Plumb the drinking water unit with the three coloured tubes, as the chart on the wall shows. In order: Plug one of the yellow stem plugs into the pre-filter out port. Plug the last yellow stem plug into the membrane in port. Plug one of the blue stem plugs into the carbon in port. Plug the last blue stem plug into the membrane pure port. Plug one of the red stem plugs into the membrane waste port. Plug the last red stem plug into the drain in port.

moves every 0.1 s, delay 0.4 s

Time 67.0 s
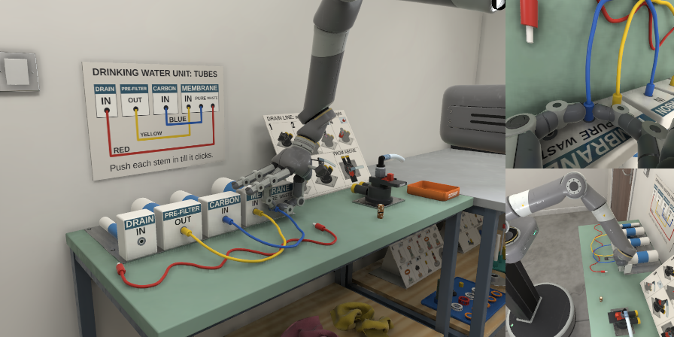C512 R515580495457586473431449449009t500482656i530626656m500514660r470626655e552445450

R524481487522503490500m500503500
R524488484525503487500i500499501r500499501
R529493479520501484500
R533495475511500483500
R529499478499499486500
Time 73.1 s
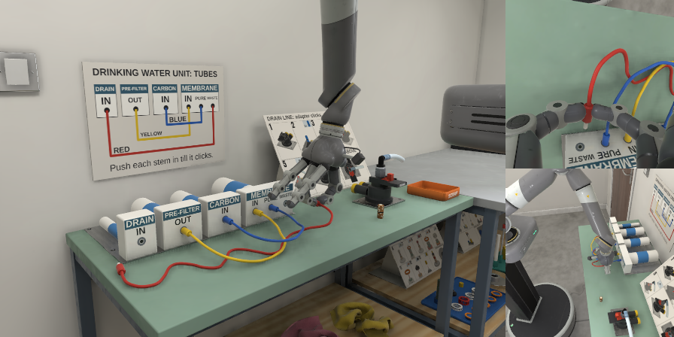C512 R539573485476596488426474437006t500483657i530625657m500512660r470626655e548427435

R494508508
R497503503500500502500
R499501501
hold
hold
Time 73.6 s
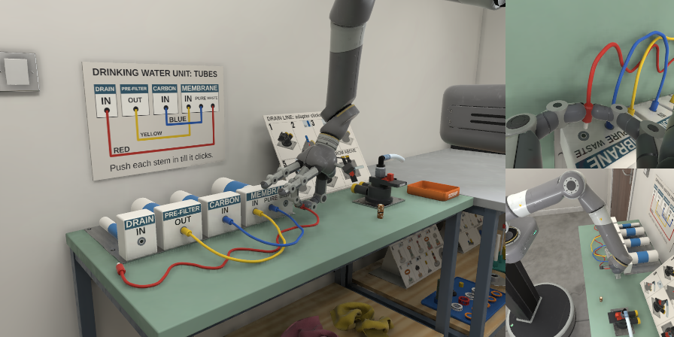C512 R532579496458587472437451440006t500483657i530625657m500512660r470626655e558442454

hold
hold
R498499502500501500500
R496499503499501500500
R496499504
R497500505
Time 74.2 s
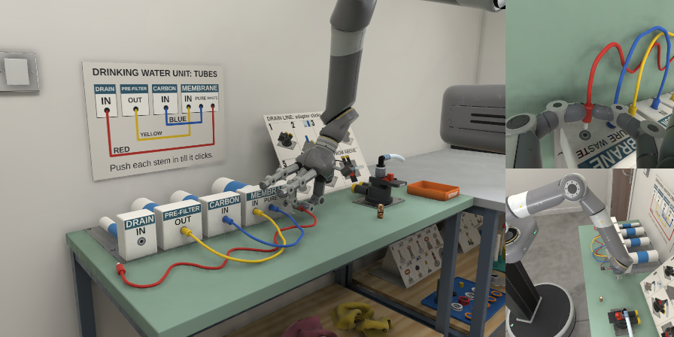C512 R531580497457586472438450440006t500483657i530625657m500512660r470626655e559443455

R497500504
R497500504
R496500504
R496500504500501499500
R497500504
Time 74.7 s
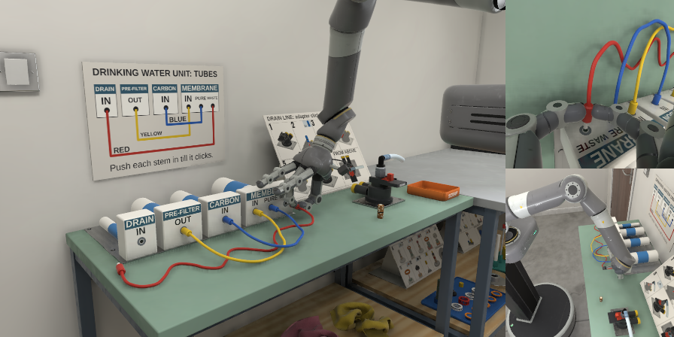C512 R529580499457586472437449441006t500483657i530625657m500512660r470626655e559445456

R497500505500502500500
R496500506499502500500
R495499507
R496500506
R495499507
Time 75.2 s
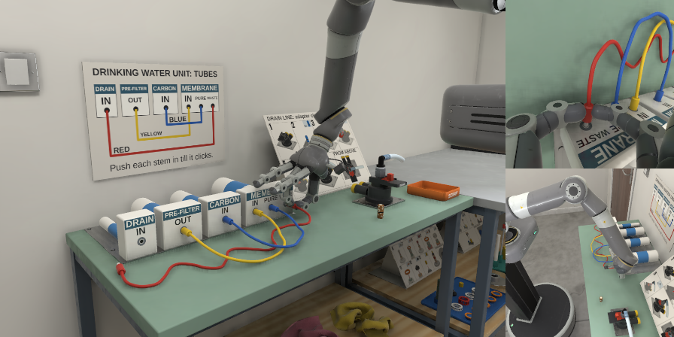C512 R527580501457586472436450442006t500483657i530625657m500512660r470626655e559446456

R494499508
R493500509
R493500509
R492499510
R491500511
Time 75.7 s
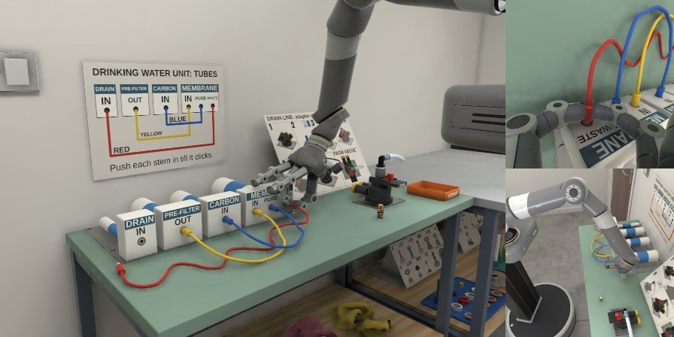C512 R526580503457586472435449443006t500483657i530625657m500512660r470626655e559447456

R500500500
hold
R500501499
hold
hold
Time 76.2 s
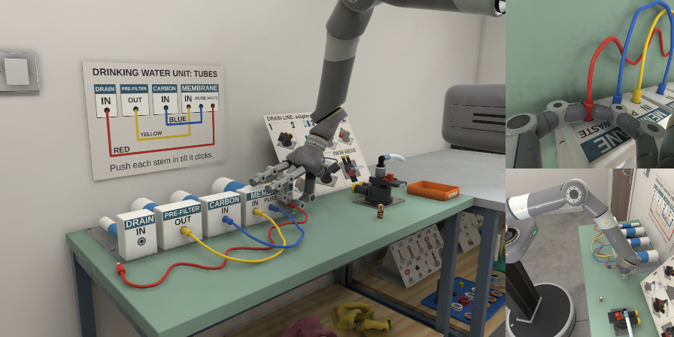C512 R525580504457586472435449443005t500483657i530625657m500512659r470626655e559449457

hold
R501500498
R502500496
hold
hold
Rt500513493m500478486
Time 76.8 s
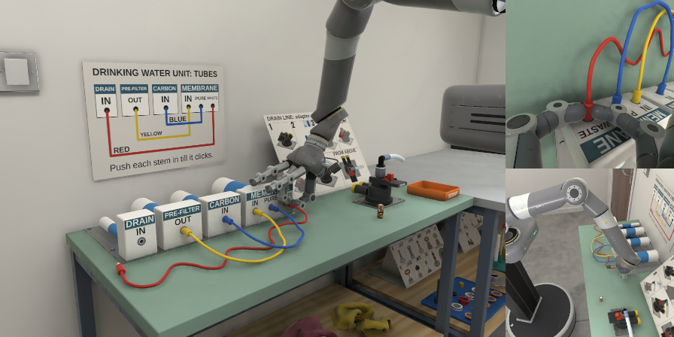C512 R525580504457586472435449443005t500483657i530625657m500511660r470626655e559448457

R502500497t500505498i500501499m500491496
Rt500499500i500501500m500500501
R502500497t500498500m500502500
R504494496500500499500t500497499m500503499
R503486493501501499500t500496499m500504499
R491477483504502498500t500490500m500511499r500499501
R476474471507503496500t500491500m500510500
R465477464508504495500t500495501
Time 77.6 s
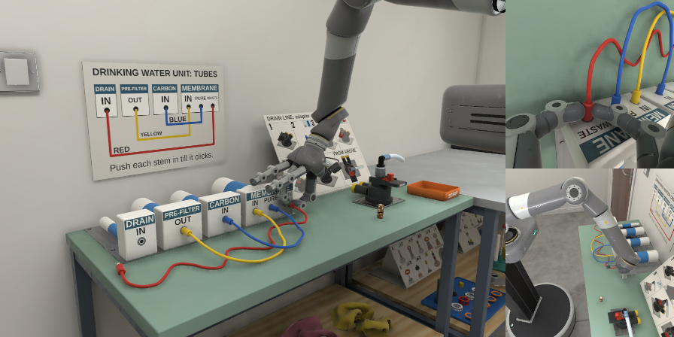C512 R526580504457586472435449443009t500481658i530625657m500513661r470626655e559447456

R460483462508504495500t500500501r500499501
R459487463508504495500
R457489463508504495500
R456490463507504496500
R456492463506504496500t500501500
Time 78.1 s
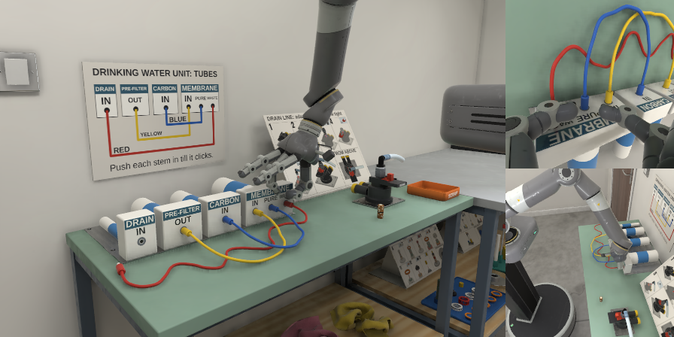C512 R517569492460590482430458443029t500471657i530625656m500523660r470625656e551431442

R457494463505504495500
R455496462504504495500
R455498462503504495500
R456499463502503495500
R456500463501503495500
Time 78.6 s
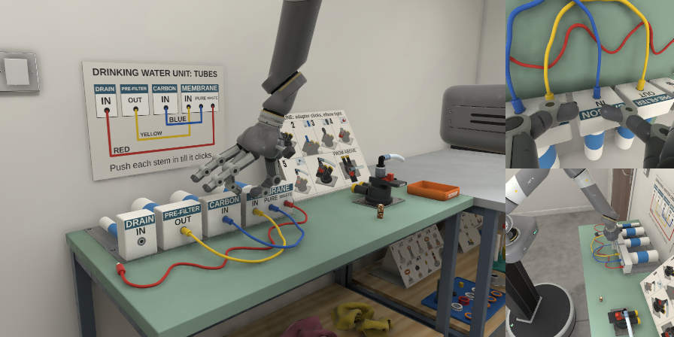C512 R494563472467594498422472444028t500473658i530625656m500524660r470625656e539422415

R456502462500503495500
R455504462500503494500
R456505463499504494500
R456507464498504495500
R458508465498503495500
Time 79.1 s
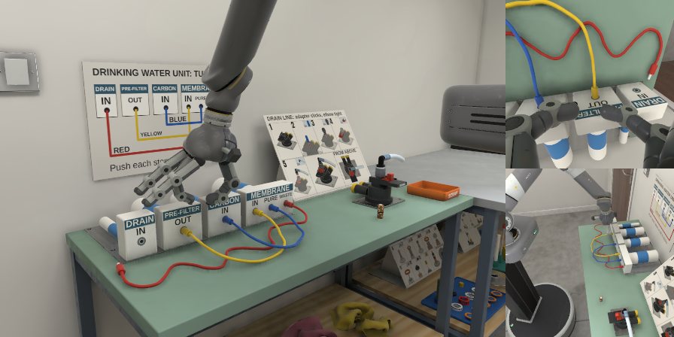C512 R469562452477597504416482449028t500474658i530625656m500524660r470625656e528428391

R464510470499502496500
R472512476499502497500
R483512485499502498500
R492510493
R497505498
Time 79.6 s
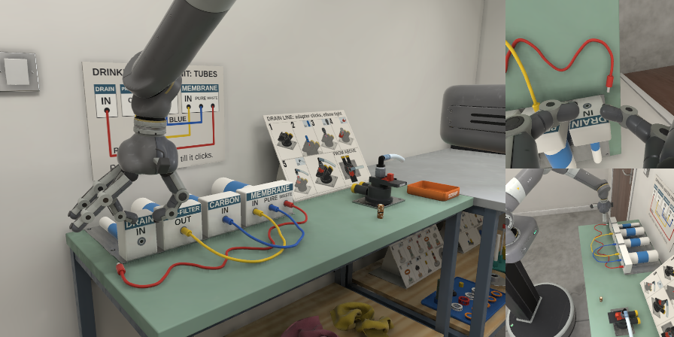C512 R445565431489599503411491454028t500474658i530625656m500524660r470625656e520446378

hold
R500500500
hold
R500501500
R500507501
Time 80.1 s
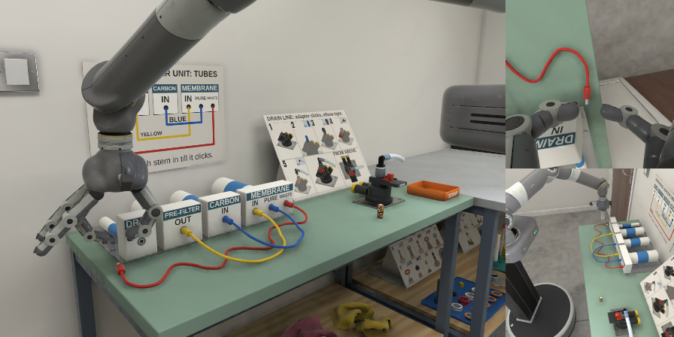C512 R436571424493600503410495457028t500474658i530625656m500524660r470625656e517457378

R500515502
R499524502499499500500
R499529502
R499527502
R500522501500500501500
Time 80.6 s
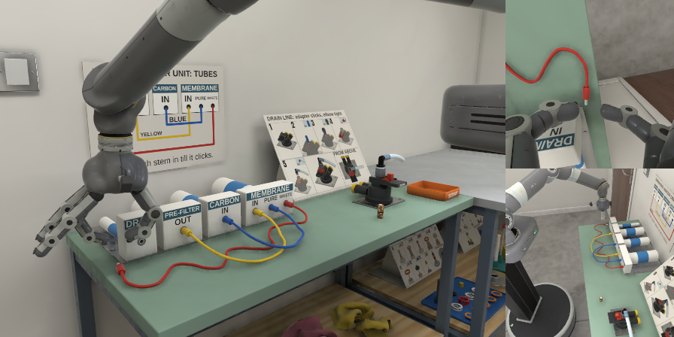C512 R436572424493600502410494457028t500474658i530625656m500524660r470625656e517458378

R500515500
R500509499
hold
hold
hold
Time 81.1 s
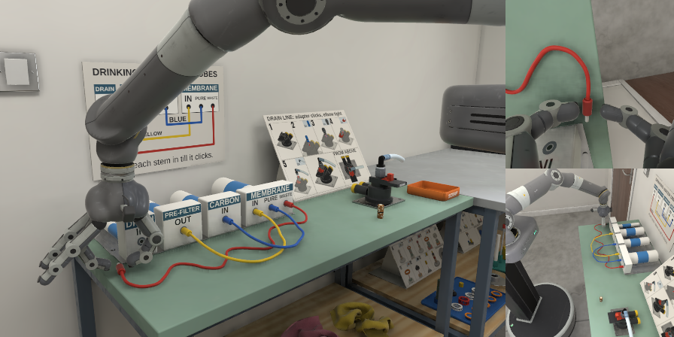C512 R435586425493600501410494456028t500474658i530625656m500524660r470625656e516469382

hold
R501501500t500504500m500495500
R501502500
R500502500501500500500t500504500
Rt500503500m500495500
Rm500495500
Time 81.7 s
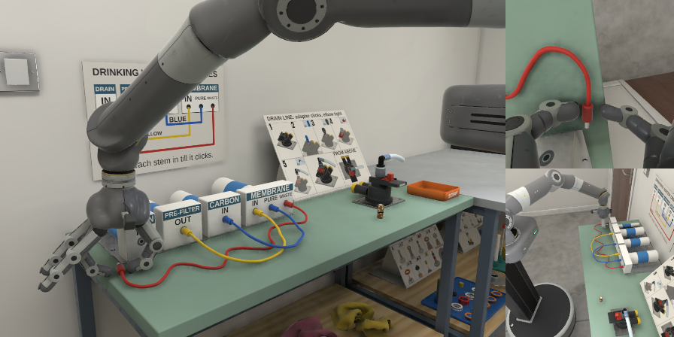C512 R435588424492600501410494456027t500474658i530625656m500524660r470625656e516470382

Rt500502500
Rt500503501m500495500
Rt500503501m500495500
Rt500504501m500495500
Rt500502499i500498501m500495497r500499501
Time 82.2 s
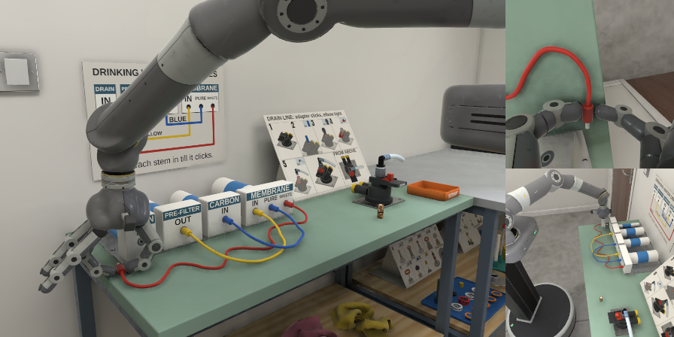C512 R435588424492600502410494456015t500478657i530625656m500517660r470625656e516471382

Rt500509495i500494505m500485490r500497503
Rt500515490i500493506m500475482r500494505
Rt500516490i500492506m500473481r500492506
Rt500518490i500492506m500473482r500492506
Ri500508493r500506495
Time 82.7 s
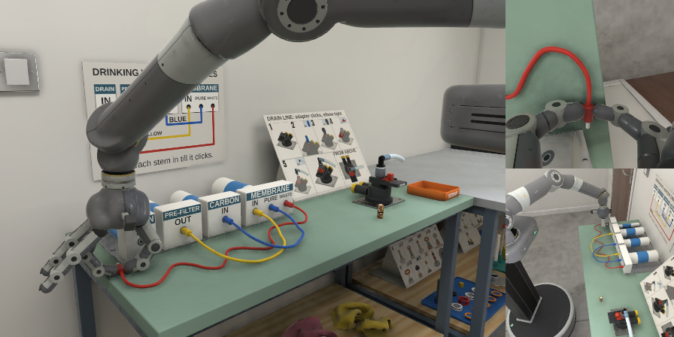C512 R435588424492600502410494456009t500481658i530624657m500513660r470624657e516470381

Ri500509493r500507495
Ri500510492r500508494
Rr500504496
Rr500502498
hold
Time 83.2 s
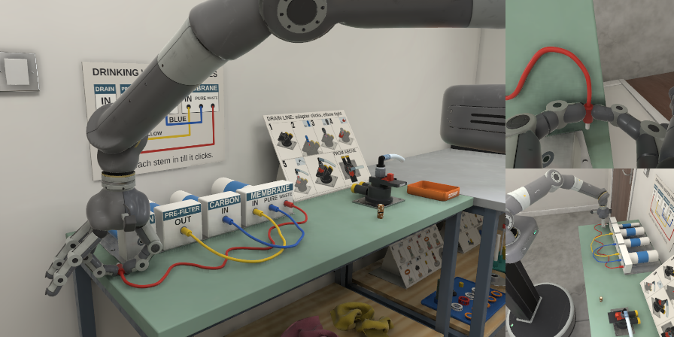C512 R435589424492600502410494456006t500483656i530619661m500512659r470620661e516471382

hold
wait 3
R500494500
R501486500
R505473499499499501500
R511464497498497502500
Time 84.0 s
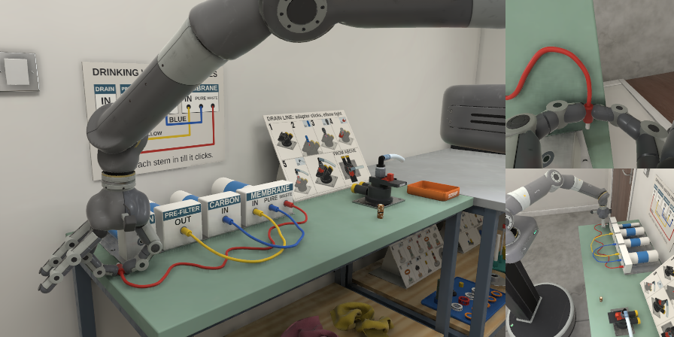C512 R435589424492600502410494456006t500483657i530626656m500512659r470626655e516471382

R521467495497494503500
R531477493496492504500
R532492501496490506500
R527507513495488507500
R515516521495491505500
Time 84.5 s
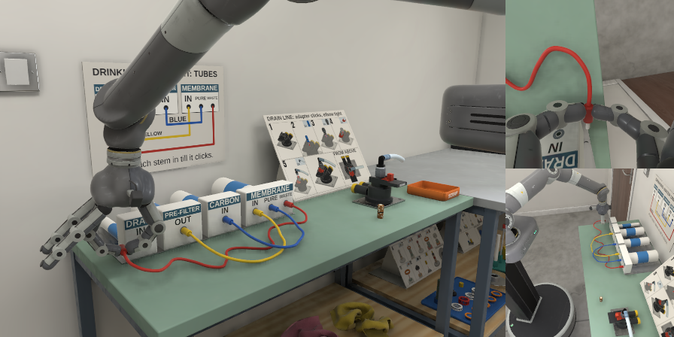C512 R438576423489599500412491453006t500483657i530626656m500512659r470626655e517459378

R500518522497495504500
R495515515
R495509509499500501500
R497504505
hold
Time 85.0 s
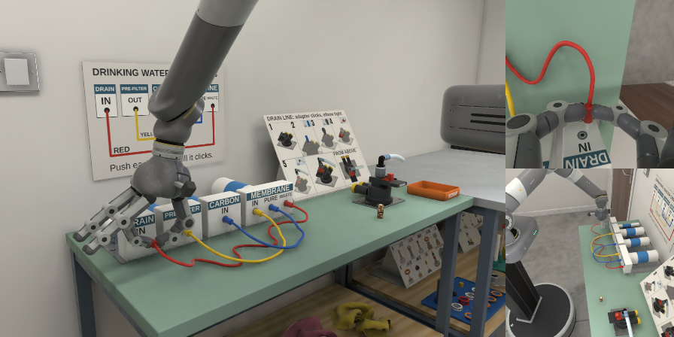C512 R451577428479597490424477440006t500483657i530626656m500512659r470626655e521443385

hold
R500499500
R499499502
R498499504501499500500
R497499504
